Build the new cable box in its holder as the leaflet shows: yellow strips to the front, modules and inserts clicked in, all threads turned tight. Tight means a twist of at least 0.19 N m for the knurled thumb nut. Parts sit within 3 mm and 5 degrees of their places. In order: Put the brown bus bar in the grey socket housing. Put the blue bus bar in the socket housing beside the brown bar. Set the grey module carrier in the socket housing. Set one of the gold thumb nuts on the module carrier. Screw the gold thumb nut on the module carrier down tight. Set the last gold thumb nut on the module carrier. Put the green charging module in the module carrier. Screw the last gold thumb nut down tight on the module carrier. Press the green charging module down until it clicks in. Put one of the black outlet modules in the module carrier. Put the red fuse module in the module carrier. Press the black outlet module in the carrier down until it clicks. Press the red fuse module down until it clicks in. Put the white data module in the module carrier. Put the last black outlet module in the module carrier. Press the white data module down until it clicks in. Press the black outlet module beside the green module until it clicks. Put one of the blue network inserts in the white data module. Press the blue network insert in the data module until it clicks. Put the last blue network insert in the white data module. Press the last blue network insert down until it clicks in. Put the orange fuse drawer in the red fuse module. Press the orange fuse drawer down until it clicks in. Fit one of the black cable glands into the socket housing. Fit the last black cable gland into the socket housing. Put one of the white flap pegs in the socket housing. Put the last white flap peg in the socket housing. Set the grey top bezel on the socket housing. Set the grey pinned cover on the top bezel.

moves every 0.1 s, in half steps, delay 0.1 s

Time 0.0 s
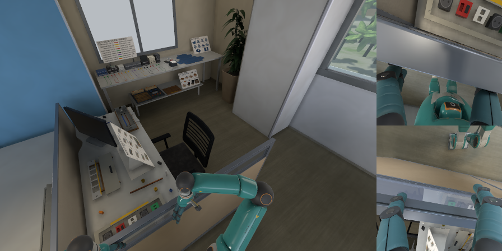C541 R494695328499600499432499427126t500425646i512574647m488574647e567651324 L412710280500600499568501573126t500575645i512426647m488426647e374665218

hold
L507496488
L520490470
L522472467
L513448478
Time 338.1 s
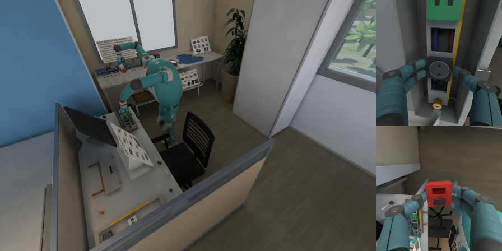C541 R307674706500600500578500562042t500470645i512529646m488529646e341628772 L334752571490599491584513553051t500534645i512466647m488466647e391646550

L499500497513500487500
L498500499505500496500
hold
hold
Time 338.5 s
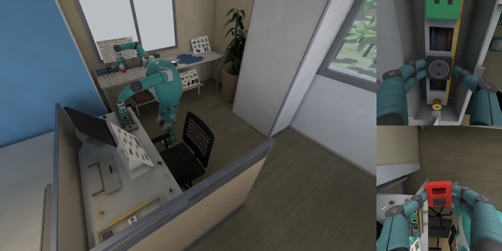C541 R307674706500600500578500562042t500470645i512529646m488529646e341628772 L334752570500600500584500554052t500535645i512466647m488466647e391650549

Lt500496501i500505500m500505500
hold
Lt500495500i500505500m500505500
Lt500498500i500506500m500501500
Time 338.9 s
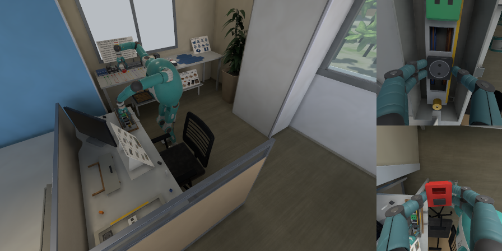C541 R307674706500600500578500562042t500470645i512529646m488529646e341628772 L334752570500600500584501554046t500532646i512469647m488469647e391650549

Lt500489497i500508498m500508498
Lt500478494i500516496m500516496
Lt500470489i500523493m500523493
hold
Lt500471489i500524492m500524493
hold
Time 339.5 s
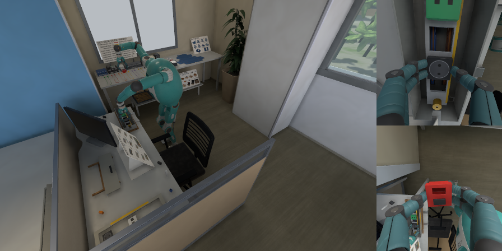C541 R307674706500600500578500562042t500470645i512529646m488529646e341628772 L334752570500600499584501554042t500530645i512471647m488471646e391649549

L500500500
hold
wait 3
L500508500
L500516500
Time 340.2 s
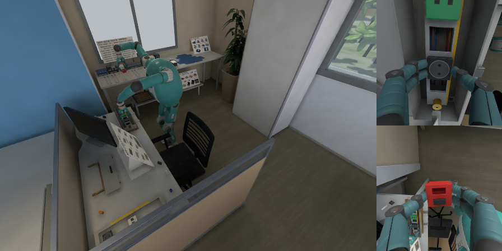C541 R307674706500600500578500562042t500470645i512529646m488529646e341628772 L334752570499600499584501554042t500530645i512471647m488471646e391650549

L502520501
L502522501
L502522501501500498500
L502522501
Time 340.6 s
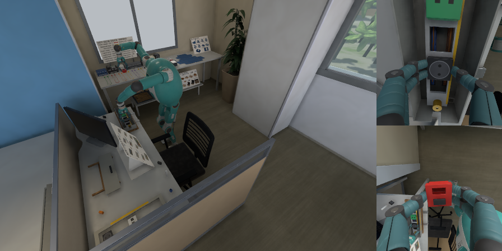C541 R307674707500600500578500562042t500470645i512529646m488529646e341628772 L333753570499600499584501554042t500530645i512472646m488471646e391650549

hold
hold
L502510501
L502500501
L502496501
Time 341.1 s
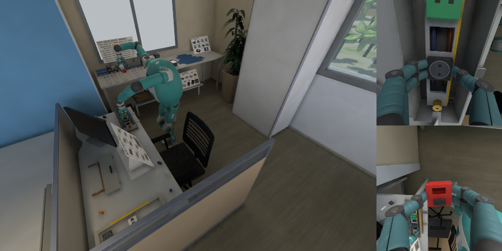C541 R307674706500600500578500562042t500470645i512529646m488529646e341628771 L333752570499600500584501554041t500530645i512472646m488472646e391650549

L502492501
hold
hold
hold
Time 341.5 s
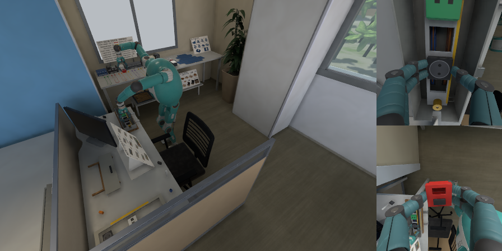C541 R307674706500600500578500562042t500470645i512529646m488529646e341628772 L334752570500600500584500554042t500530645i512471646m488471646e391650549

hold
Lt500477493i500518495m500518495
Lt500492498i500506499m500506499
Lt500501500i500499500m500499500
Lt500502500i500498500m500498500
Lt500503500i500497500m500497500
L502500501
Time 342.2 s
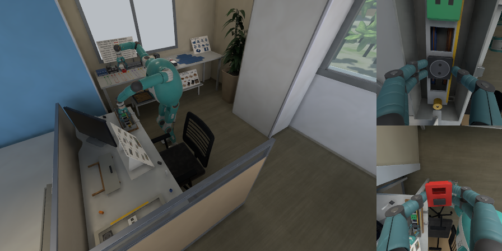C541 R307674706500600500578500562042t500470645i512529646m488529646e341628772 L333751570499600500584501554046t500533645i512470647m488470647e391649549

Li500498500
Li500498500m500498500
hold
hold
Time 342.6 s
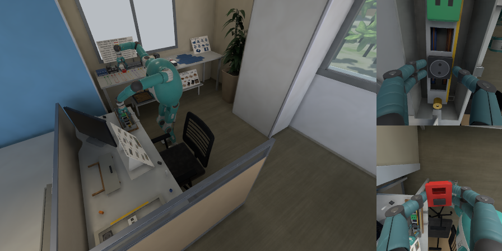C541 R307674706500600500578500562042t500470645i512529646m488529646e341628772 L334751570500600500584501554051t500534645i512467647m488467647e391649549

hold
R501516479500504500500 L500478500
R501532456500508500500 L502450501500498500500
R499544434500512500500 L508426502500490500500
R501554424500516500500 L518418506500480500500e524436491
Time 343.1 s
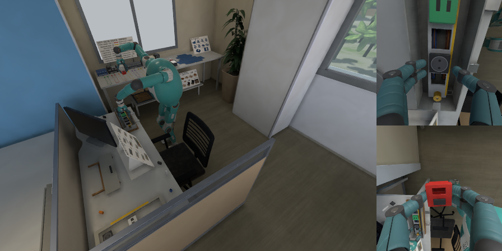C541 R307679700500600500581500559042t500470645i512529646m488529646e338628769 L334744570499600499583501555051t500535645i512467647m488467647e392646548

R501558419500516500500 L525422508500470500500e527434493
R501556419498516499500 L532436509501466498500e529446494
R501554419498518499500 L533440508501466498500e532452493
R501558419500518500500 L533442508501466498500e531454495
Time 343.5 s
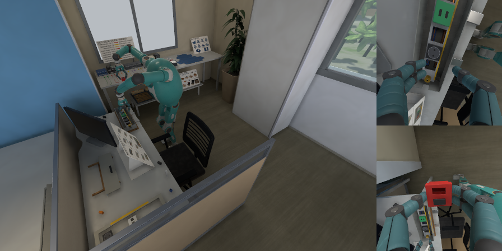C541 R307691682501600500588499548042t500470645i512529646m488529646e322631757 L340727572500600499569501573051t500535645i512467647m488466647e398632546

R502558418500516500500 L532444509503464499500
R501556419497516501500 L530442508502464501500
R501558419497516501500 L532442509500464500500
R501554424500516500500 L532444509501466498500
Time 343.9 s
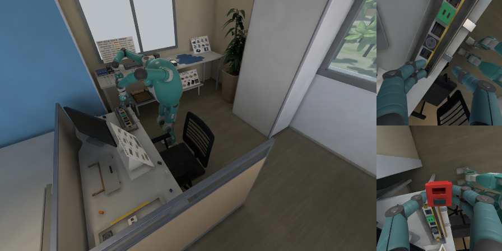C541 R307704664502600500593498536042t500470645i512529646m488529646e309637740 L347714574499600500546501589051t500535645i512467647m488466647e406622545

R501544436500512500500e473522433 L532442509501466498500
R502530454499508502500 L532442509500464500500e535456507
R500516477 L532442509500464500500
L531440511500466500500
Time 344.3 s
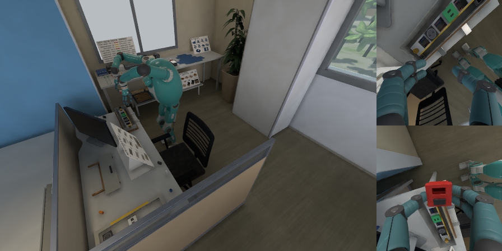C541 R307713651501600500596498528042t500470645i512529646m488529646e303643725 L354701576499600499520501598051t500535645i512467647m488466647e414613545

L533444511501464498500
L532442509501464498500
L530442508501466498500
L530442508500466500500e541468510
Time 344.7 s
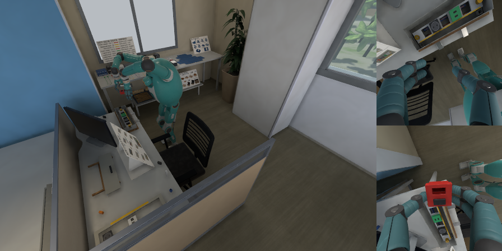C541 R307713651501600500596499528042t500470645i512529646m488529646e303643725 L361688578500600499493501600051t500535645i512467647m488466647e423606546

L532442509500464500500e543468509
L532444509500466500500e539474509
L525454508501472498500e532482509
L518468506501480498500e521486508
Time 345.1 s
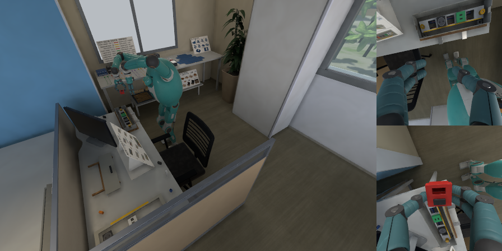C541 R307713651501600500596499528042t500470645i512529646m488529646e303642725 L368676580499600499468501595051t500535645i512467647m488466647e432600548

L508486502
L502496501500498500500
hold
hold
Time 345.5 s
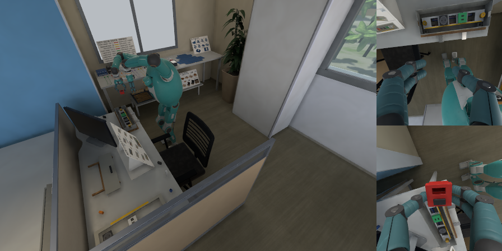C541 R307713651501600500596499528042t500470645i512529646m488529646e303643725 L370673580500600500461500592051t500535645i512467647m488466647e435598549

B500500501
B501501508
B503503521
B506506536
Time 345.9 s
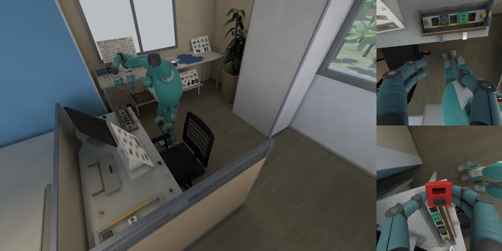C541 R307713649501600500595499530042t500470645i512529646m488529646e302643723 L371673579500600499460501592051t500535645i512467647m488466647e436598549

B508508549
B510510559
B511511566
R501500498500502500500 L501500498 B511511569
